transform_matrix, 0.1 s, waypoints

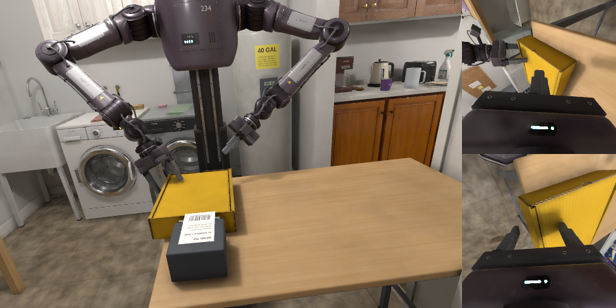R 369 -161 56, 24 41 -88, 14 88 44, 83. L 303 46 127, 32 -75 -58, 17 65 -74, 0. Base. Camera 1169 -1 436, -93 7 -35, 10 99 -8
right matrix: -0.961 0.142 0.235 0.369 0.230 0.885 0.405 -0.161 -0.151 0.444 -0.883 0.056; gripper: 0.083
left matrix: -0.934 0.171 0.315 0.303 -0.134 0.649 -0.749 0.046 -0.332 -0.741 -0.583 0.127; gripper: 0.000
base: 0.000 0.000 0.000

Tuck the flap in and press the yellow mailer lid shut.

right matrix: -0.960 0.147 0.236 0.369 0.234 0.886 0.400 -0.161 -0.151 0.440 -0.885 0.052
left matrix: -0.934 0.164 0.318 0.303 -0.139 0.652 -0.746 0.045 -0.329 -0.740 -0.586 0.126
